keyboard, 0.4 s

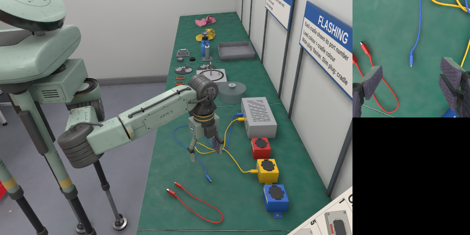R 41 607 655, 0 100 1, 91 0 42, 81. Base. Camera 1525, -5 57 82, 100 9 0

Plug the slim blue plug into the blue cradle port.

> a4 f22 s2 i3 l6 x40
